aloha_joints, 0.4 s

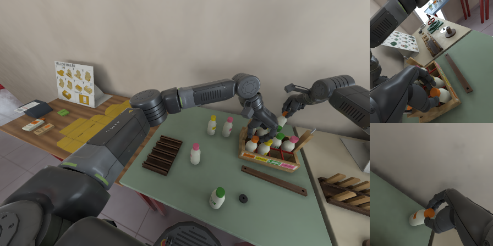R joints 94 29 -87 49 74 -57 23, 721 -269 114, 0 -1 -100, 100 1 0, 18, tips 15 31 124, 24 64 125, 7 63 125, -10 40 61, -21 40 55. L joints 90 8 -78 74 99 -66 -27, 491 -118 135, 2 0 -100, -1 100 0, 24, tips 15 -25 124, 24 -65 125, 6 -64 126, -10 -43 55, -22 -42 51. Torso joints 270. Base. Camera 103 28 514, 67 27 -69, 35 -94 -2
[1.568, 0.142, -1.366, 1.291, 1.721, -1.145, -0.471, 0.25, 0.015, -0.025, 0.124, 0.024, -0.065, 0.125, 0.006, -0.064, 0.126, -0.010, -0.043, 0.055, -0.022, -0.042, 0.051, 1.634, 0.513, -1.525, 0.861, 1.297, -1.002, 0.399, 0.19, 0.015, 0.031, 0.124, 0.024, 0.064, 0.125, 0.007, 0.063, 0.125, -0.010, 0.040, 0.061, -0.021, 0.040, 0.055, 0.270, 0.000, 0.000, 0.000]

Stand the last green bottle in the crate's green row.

[1.606, 0.318, -1.373, 1.696, 1.679, -1.121, -0.207, 0.38, 0.015, -0.021, 0.124, 0.024, -0.071, 0.125, 0.006, -0.073, 0.125, -0.010, -0.041, 0.061, -0.022, -0.040, 0.055, 1.740, 0.528, -1.543, 0.909, 1.339, -1.088, 0.417, 0.03, 0.016, 0.042, 0.121, 0.023, 0.059, 0.124, 0.006, 0.058, 0.123, -0.010, 0.040, 0.058, -0.021, 0.040, 0.052, 0.269, 0.000, 0.000, 0.000]
